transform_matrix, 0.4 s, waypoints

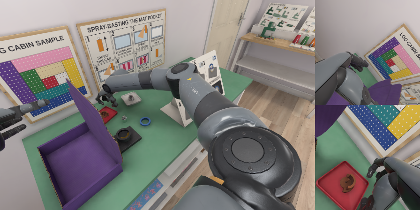R 752 -287 53, 0 0 -100, 92 39 0, 30, tips 17 15 108, 27 78 109, 6 44 75, -13 40 67. L 531 -5 350, 53 -78 -32, -66 -62 43, 96, tips 17 13 122, 29 -106 123, 6 -107 125, -18 -107 121. Base. Camera 111 -58 604, 54 -52 -66, -69 -72 0
right matrix: -0.389 0.921 0.003 0.752 0.921 0.389 -0.003 -0.287 -0.004 0.001 -1.000 0.053; gripper: 0.030; thumb: 0.017 0.015 0.108; index: 0.027 0.078 0.109; middle: 0.006 0.044 0.075; ring: -0.013 0.040 0.067
left matrix: 0.533 -0.655 0.535 0.531 0.016 -0.624 -0.781 -0.005 0.846 0.425 -0.322 0.350; gripper: 0.096; thumb: 0.017 0.013 0.122; index: 0.029 -0.106 0.123; middle: 0.006 -0.107 0.125; ring: -0.018 -0.107 0.121
base: 0.000 0.000 0.000

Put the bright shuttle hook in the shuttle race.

right matrix: 0.093 0.996 0.012 0.760 0.996 -0.093 -0.002 -0.407 -0.001 0.012 -1.000 0.054; thumb: 0.017 0.014 0.108; ring: -0.013 0.041 0.066
left matrix: 0.534 -0.655 0.535 0.531 0.016 -0.625 -0.781 -0.006 0.846 0.425 -0.323 0.350
